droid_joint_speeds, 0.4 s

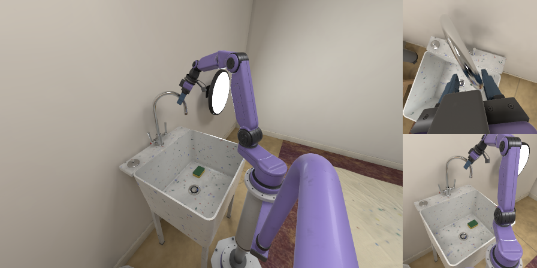R joints 34 -10 19 85 27 60 -63, 558 -187 611, 44 23 -87, 47 -88 0, 53. Camera 26 463 898, 43 -73 -53, -86 -51 0

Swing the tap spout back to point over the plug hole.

[-0.34, 0.05, -0.57, 0.75, -0.30, -0.53, 0.92, 0.59]
